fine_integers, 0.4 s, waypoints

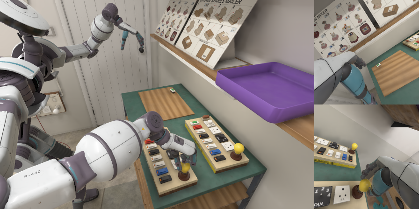R 661 -497 128, 11 -6 -99, 86 -49 12, 7, tips 0 39 153, 43 76 155, 8 56 87. L 610 330 412, 0 0 -100, -100 0 0, 119, tips 22 14 152, 30 -130 154, 6 -130 154. Base. Camera 431 -898 727, 23 80 -55, 96 -29 -2
66088,-49732,12835,26224,15297,930,651,-3,3922,15268,4347,7618,15459,838,5608,8682,60984,33016,41187,22188,-22210,42,11900,2152,1368,15190,2991,-12963,15359,582,-13014,15448,0,0,0

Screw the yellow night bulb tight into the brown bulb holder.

66096,-49778,12800,26226,15296,924,744,1509,3804,15179,3148,7730,15287,837,5609,8617,60982,33010,41209,22189,-22212,43,11900,2152,1368,15190,2991,-12963,15359,582,-13014,15448,7,1,0
